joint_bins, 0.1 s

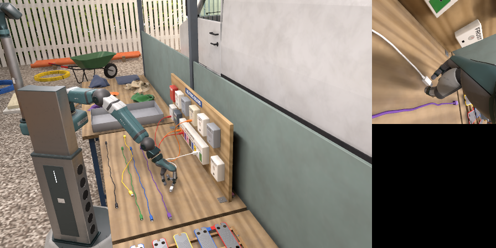R joints 108 76 58 7 -24, -174 -703 37, -26 0 -97, 1 -100 0, 14, tips 15 26 124, 15 68 125, 6 43 74. Torso joints 707. Base. Camera -1451 -1124 964, 89 22 -40, 22 -97 -4

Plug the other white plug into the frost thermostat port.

128 133 121 128 129 37 128 128 128 128 128 128 128 128 128 128 128 128 128
